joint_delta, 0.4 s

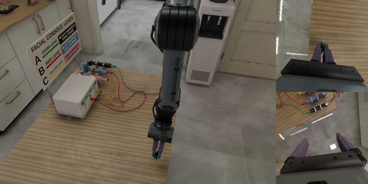R joints 30 -14 -24 77 18 -103 92, 564 13 386, 8 11 -99, 99 14 10, 94. L joints -43 58 -44 86 6 -45 -10, -72 532 65, -12 44 -89, 96 27 0, 13. Torso joints 772. Base. Camera -256 948 816, 41 -61 -67, -83 -56 0

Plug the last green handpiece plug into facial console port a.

L518562453592568455388488 B500500500
